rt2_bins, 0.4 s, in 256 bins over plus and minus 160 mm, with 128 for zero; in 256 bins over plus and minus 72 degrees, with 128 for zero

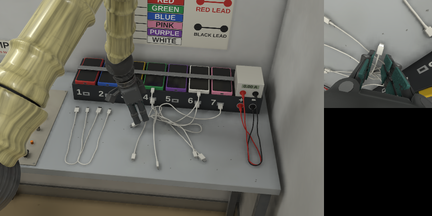R 739 -224 50, 16 -22 -96, 81 59 0, 27. Base. Camera -232 -666 974, 72 27 -64, 37 -93 3

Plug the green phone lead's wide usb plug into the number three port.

0 126 130 116 111 116 129 196 128 128 128
